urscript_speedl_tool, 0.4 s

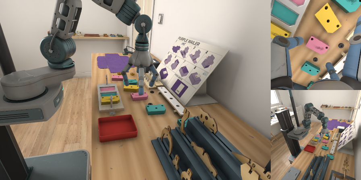R 33 300 655, 0 100 0, 100 0 3, 95, tips 0 -57 158, 124 0 138, 0 57 158, -124 0 138. Base. Camera 1186, 2 46 89, 100 -5 0

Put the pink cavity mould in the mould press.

speedl(in_tool([0.005, 0.014, 0.073, 0.00, -0.01, -0.48]), a=5)
rq_move(104)
set_thumb([0.000, 0.000, 0.000])
set_index([0.000, 0.000, 0.000])
set_middle([0.000, 0.000, 0.000])
set_ring([0.000, 0.000, 0.000])
set_base([0.000, 0.000, 0.000])
